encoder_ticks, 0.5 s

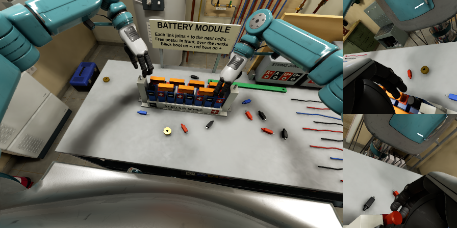R joints 83 23 -80 59 115 -100 -103, 482 -144 140, -2 0 -100, -79 62 2, 20, tips 15 28 124, 24 64 125, 6 63 125. L joints 92 33 -84 67 123 -93 -90, 496 175 200, 0 0 -100, 58 81 0, 43, tips 15 -17 124, 24 -76 126, 7 -75 125. Torso joints 359. Base. Camera 118 9 539, 51 7 -86, 14 -99 0
2995,2313,1138,2724,3352,911,873,20,15,28,124,24,64,125,6,63,125,3092,2423,1088,2807,3445,989,1020,43,15,-17,124,24,-76,126,7,-75,125,359,0,0,2048

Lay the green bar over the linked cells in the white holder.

3041,2349,1165,2744,3384,908,970,40,15,20,124,24,75,125,7,75,125,3068,2643,1045,2895,3403,1297,1356,46,15,-16,125,24,-77,126,7,-77,126,359,0,0,2048
